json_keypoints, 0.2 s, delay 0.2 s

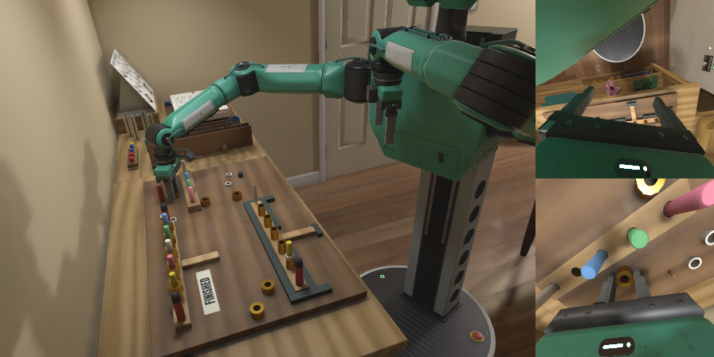R 629 -575 37, 1 0 -100, 69 72 1, 30. L 247 -37 294, -1 0 -100, 67 74 -1, 110. Base. Camera 1006 483 678, -51 -70 -50, -78 62 -8
{"right": {"points": [628.5, -575.0, 156.8, 611.8, -592.8, 36.6, 646.7, -556.3, 37.0]}, "left": {"points": [248.2, -37.1, 413.8, 290.5, 11.0, 293.3, 203.7, -85.7, 294.3]}, "base": [0.0, 0.0, 0.000]}

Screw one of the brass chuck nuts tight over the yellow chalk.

{"right": {"points": [628.1, -570.6, 206.5, 615.7, -585.7, 86.4, 641.5, -554.0, 86.7]}, "left": {"points": [248.3, -37.3, 413.8, 290.6, 10.9, 293.3, 203.7, -85.8, 294.2]}, "base": [0.0, -0.1, 0.000]}
